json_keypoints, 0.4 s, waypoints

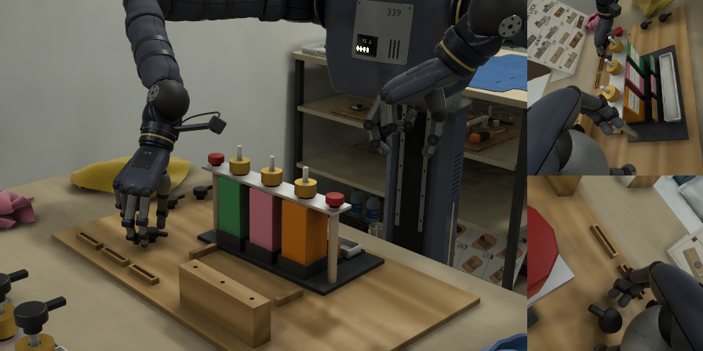R 620 -140 831, 0 0 -100, 96 27 0, 53, tips 15 14 125, 24 83 126, 6 80 126, -10 40 66, -22 39 60. L 500 260 1027, 0 0 -100, -34 94 0, 42, tips 15 -18 124, 24 -75 125, 6 -75 125, -10 -40 66, -21 -39 60. Base. Camera 1445 732 1371, -74 -57 -35, -61 79 0
{"right": {"points": [620.2, -139.8, 950.9, 585.2, -149.4, 830.9, 655.4, -129.9, 831.0], "thumb": [14.8, 14.0, 124.5], "index": [23.6, 83.5, 125.7], "middle": [6.0, 80.3, 125.5], "ring": [-9.7, 40.3, 65.8], "little": [-21.7, 38.8, 59.7]}, "left": {"points": [500.7, 259.8, 1146.8, 489.6, 289.1, 1026.9, 510.7, 230.4, 1026.8], "thumb": [15.1, -17.8, 124.2], "index": [23.6, -75.2, 125.4], "middle": [5.8, -75.3, 124.9], "ring": [-10.0, -40.4, 65.8], "little": [-21.5, -38.7, 59.9]}, "base": [0.0, 0.0, 0.000]}

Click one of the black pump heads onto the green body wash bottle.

{"right": {"points": [620.2, -139.9, 951.1, 591.4, -147.7, 831.1, 649.3, -131.7, 831.2], "thumb": [14.8, 19.8, 124.5], "index": [23.6, 76.0, 125.7], "middle": [6.0, 72.0, 125.5], "little": [-21.5, 38.7, 59.6]}, "left": {"points": [500.7, 259.8, 1146.9, 489.7, 289.1, 1026.9, 510.8, 230.4, 1026.8], "thumb": [15.0, -17.8, 124.2], "index": [23.6, -75.5, 125.3], "middle": [5.3, -75.6, 124.8], "ring": [-10.0, -40.5, 65.8], "little": [-21.1, -39.2, 59.6]}}
